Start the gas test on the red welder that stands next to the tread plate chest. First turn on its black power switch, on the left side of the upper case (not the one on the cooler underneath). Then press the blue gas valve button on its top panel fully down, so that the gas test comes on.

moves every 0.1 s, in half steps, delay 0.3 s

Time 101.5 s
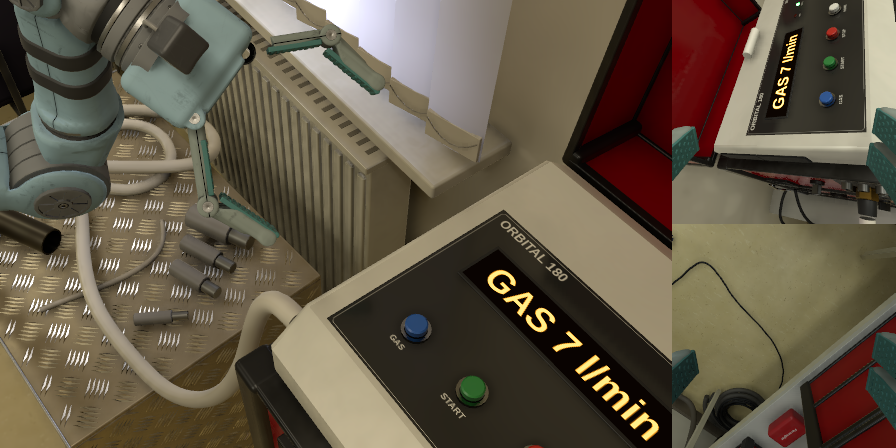C552 R477664220500600500517500599120e421626229 L498602344579553467441549436120e435628370

hold
hold
hold
hold
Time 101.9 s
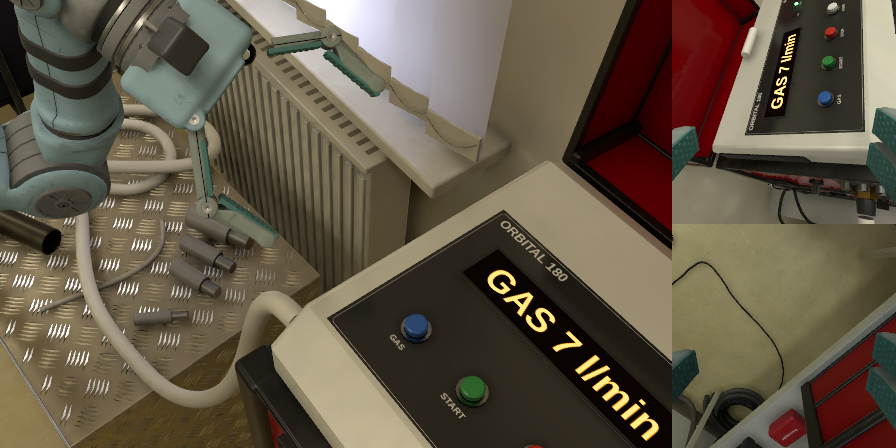C552 R478665219500600500517500599120e421626229 L498602344578553467440549437120e435628370

hold
hold
hold
hold
hold
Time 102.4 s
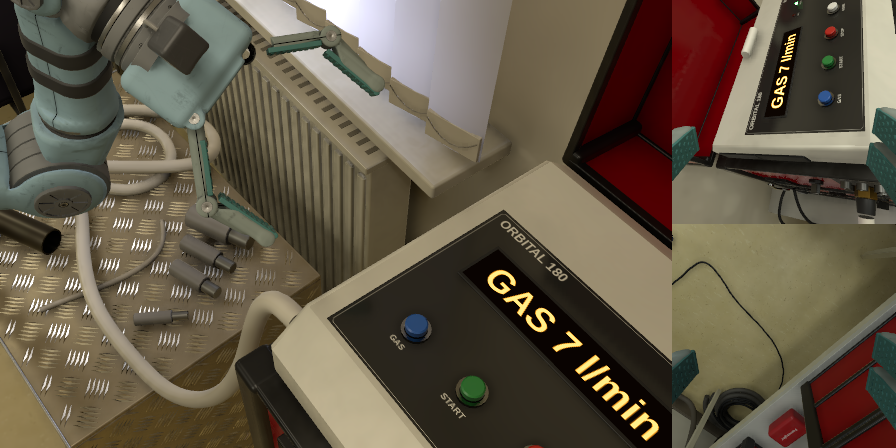C552 R478665219500600500517500599120e421626229 L498602344578553467440549437120e435628370

hold
hold
hold
hold
hold
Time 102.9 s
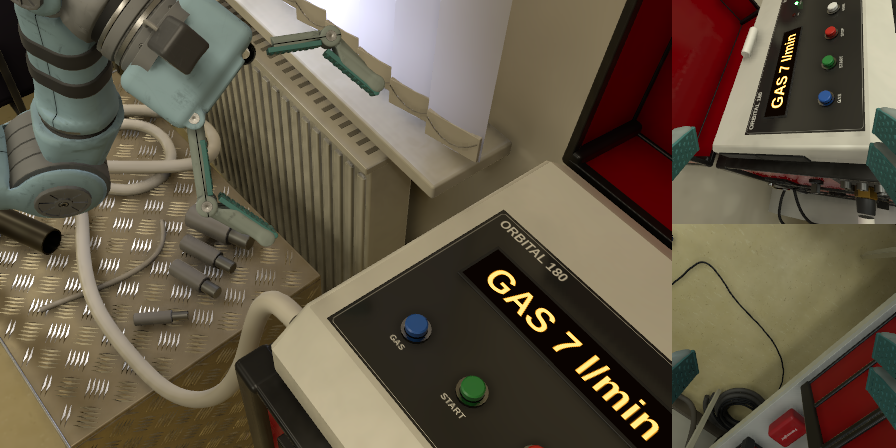C552 R478665219500600500517500599120e421626229 L498602344578553467440549437120e435628370

done
